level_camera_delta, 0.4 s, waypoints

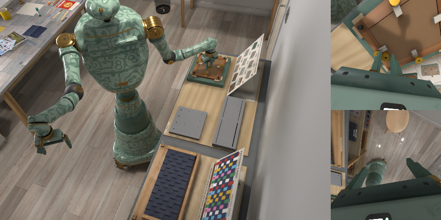R -576 1108 660, 1 100 1, -97 1 -24, 110. L 229 1389 1467, -1 100 -1, 89 1 45, 23. Base. Camera 1510, -5 79 62, 100 6 0

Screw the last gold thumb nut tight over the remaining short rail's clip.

R500500500 L539490635501441500492 B500500500
